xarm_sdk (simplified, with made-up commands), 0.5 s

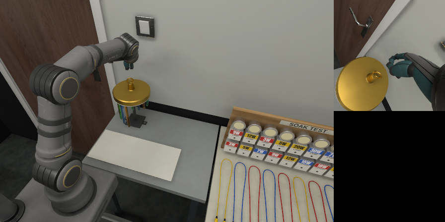R 561 -3 320, -1 0 -100, 92 40 -1, 0, tips 28 66 79, 24 92 102, 5 33 54. Base. Camera -151 -391 847, 69 21 -69, 30 -95 1
arm.set_servo_cartesian([561.4, -2.7, 320.2, -179.6, 0.0, 113.3])
arm.set_gripper_position(0)
arm.move_thumb(27.7, 65.7, 79.3)
arm.move_index(24.1, 92.0, 102.1)
arm.move_middle(4.8, 33.3, 53.8)
base.move(0.0, 0.0, 0.0)

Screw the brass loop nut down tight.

arm.set_servo_cartesian([565.0, 1.5, 319.0, -179.6, 0.0, 113.3])
arm.move_thumb(28.0, 65.1, 79.9)
arm.move_index(23.5, 91.3, 102.0)
arm.move_middle(4.7, 33.3, 53.7)
base.move(0.1, 0.1, 0.0)
